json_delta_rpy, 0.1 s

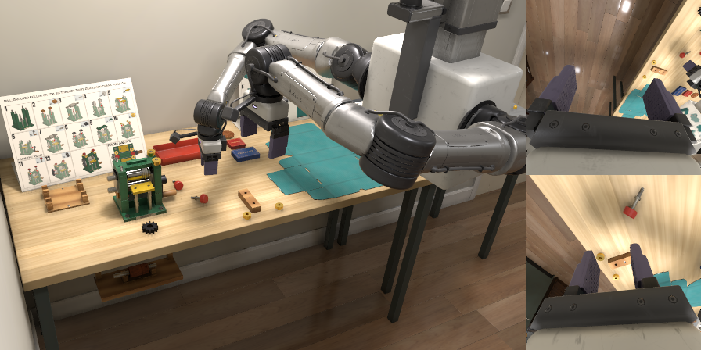R 346 -465 163, 0 -1 -100, -35 -94 1, 44. L 440 -87 463, 0 0 -100, 0 -100 0, 94. Base. Camera 1069 742 1043, -51 -67 -54, -82 57 7

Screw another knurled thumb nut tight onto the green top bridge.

{"right": {"position": {"x": -13.1, "y": 15.7, "z": -14.3}, "rotation": {"roll": 0.2, "pitch": 0.0, "yaw": 2.0}}}
